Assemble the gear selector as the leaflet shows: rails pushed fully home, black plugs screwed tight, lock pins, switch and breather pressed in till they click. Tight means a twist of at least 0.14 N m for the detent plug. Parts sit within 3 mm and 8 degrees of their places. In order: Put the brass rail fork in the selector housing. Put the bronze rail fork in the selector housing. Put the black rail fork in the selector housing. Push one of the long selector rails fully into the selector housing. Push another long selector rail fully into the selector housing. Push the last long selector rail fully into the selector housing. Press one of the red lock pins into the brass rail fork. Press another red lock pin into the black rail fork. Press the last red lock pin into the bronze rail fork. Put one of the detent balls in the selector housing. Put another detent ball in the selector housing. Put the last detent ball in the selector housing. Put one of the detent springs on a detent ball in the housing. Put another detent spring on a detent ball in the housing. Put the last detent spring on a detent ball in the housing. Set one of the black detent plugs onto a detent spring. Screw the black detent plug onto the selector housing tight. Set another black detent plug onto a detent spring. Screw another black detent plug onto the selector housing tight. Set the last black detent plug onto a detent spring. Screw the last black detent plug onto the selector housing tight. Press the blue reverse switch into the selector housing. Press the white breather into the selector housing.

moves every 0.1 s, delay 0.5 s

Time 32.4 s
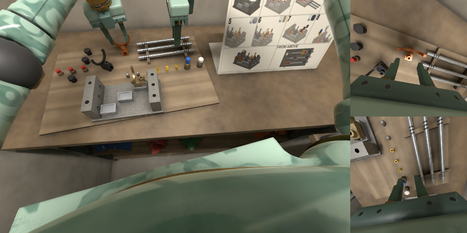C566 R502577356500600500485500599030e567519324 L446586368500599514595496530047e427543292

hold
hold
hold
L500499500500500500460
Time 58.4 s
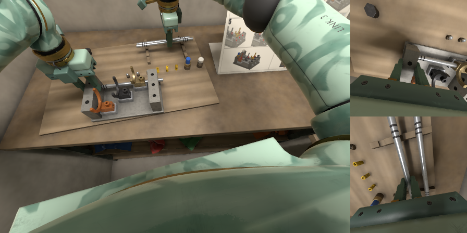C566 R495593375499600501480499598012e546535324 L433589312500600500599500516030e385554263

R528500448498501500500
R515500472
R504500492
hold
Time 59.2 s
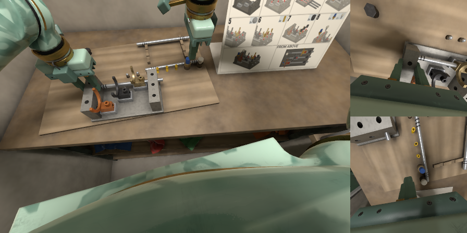C566 R515579338498600501483498599000e586519320 L433589312500600500599500516030e384554263

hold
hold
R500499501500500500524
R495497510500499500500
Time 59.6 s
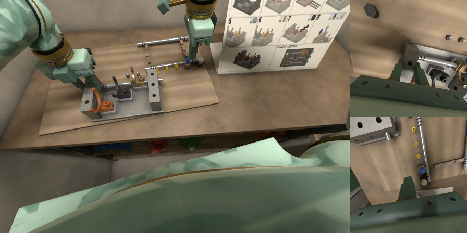C566 R515579338498600501483499599000e586519320 L433589312500600500599500516030e385554262

R488496521500498500500
R480507532500497500500
R478519537500496499500
R485527526
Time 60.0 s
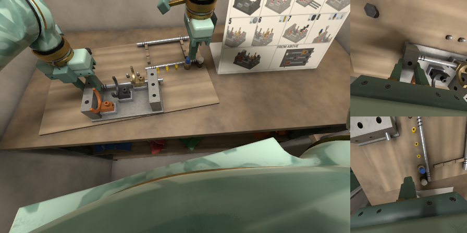C566 R515579338498600501483499599000e586519320 L433589312500600500599500516030e385554263

R494527511501498500500
R499517503
hold
hold
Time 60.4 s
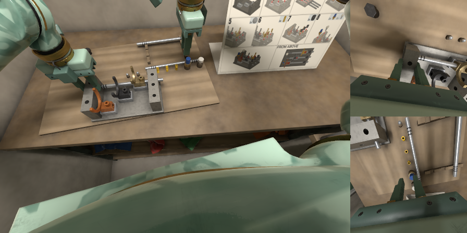C566 R509580349499600500479500598024e579521323 L433589312500600500599500516030e385554263

hold
R500511500
R500523500
R500527499500501500500
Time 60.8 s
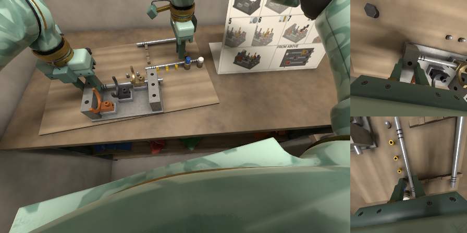C566 R506590355500600500477500597024e572528325 L433589312500600500599500516030e385554262

R500524499
R500515499
hold
hold
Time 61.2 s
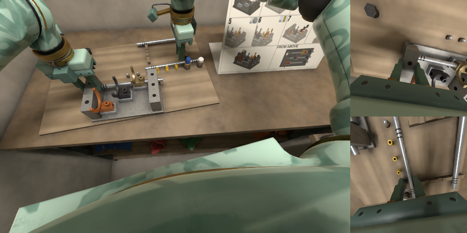C566 R506593355500600500477500597024e572529325 L433589312500600500599500516030e385554263

R500499499500500500476
hold
hold
hold
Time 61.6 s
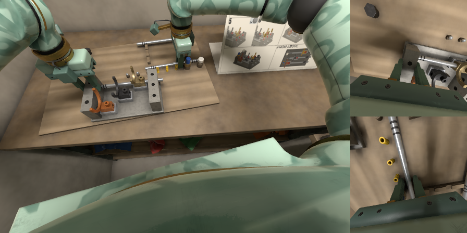C566 R506602355500600500478500597024e571535325 L433589312500600500599500516030e385554263

R500497500
R501486499
R501471497500501500500
R505456491
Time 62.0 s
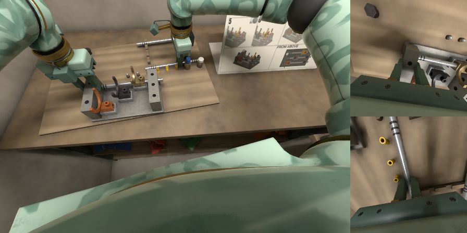C566 R506602355500600500478500598012e571535325 L433589312500600500599500516030e385554263

R511447482500502500500
R520455467500502500500
R527470455500502500500
R532484448499502500500
R532498447499502500500
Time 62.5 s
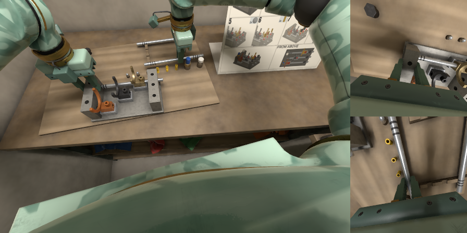C566 R506593354500600500479500598012e572532325 L433589312500600500599500516030e385554262

R527519456499502500500
R519536468
R510538482499501499500
R504530493
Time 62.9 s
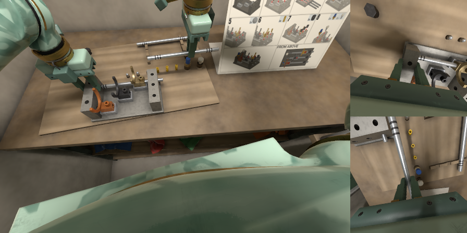C566 R516577339499600502481498598012e584520321 L433589312500600500599500516030e385554262

R501516498500501500500
hold
R500499499
R500499499500500501500
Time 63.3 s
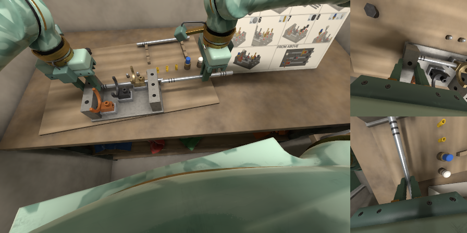C566 R526587322500600501484499599012e597523316 L433589312500600500599500516030e385554262

hold
hold
R495498498
R491498497
R492498498
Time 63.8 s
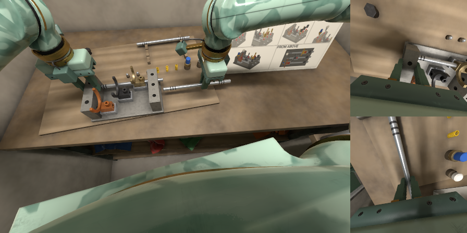C566 R526594321500600501485499599012e597527316 L433589312500600500599500516030e385554262

R494499498
R495499499
R497498499
R498498499
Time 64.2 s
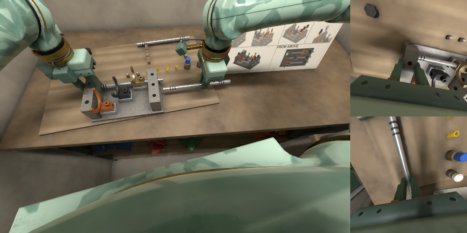C566 R526594321500600501485499599012e597527317 L433589312500600500599500516030e385554262

hold
hold
hold
R491499498
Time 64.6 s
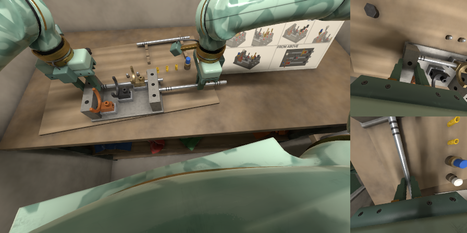C566 R522593321499600501485499599012e594527318 L433589312500600500599500516030e385554262

R481499496
R474499495
R472498495
R471498495
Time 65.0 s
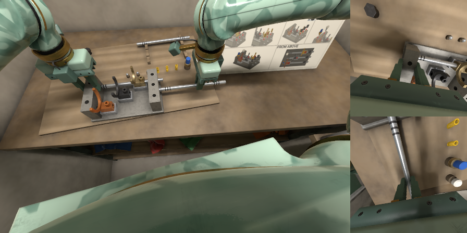C566 R522593320500600501485499599012e593527318 L433589312500600500599500516030e385554263

R471498495
R471498495
R471498495
R474499495
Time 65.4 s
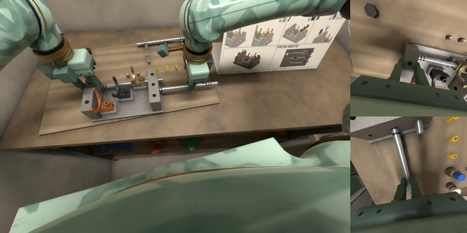C566 R513593319500600501485499599012e586526321 L433589312500600500599500516030e385554263

R478499495
R488499497
R496499499
hold
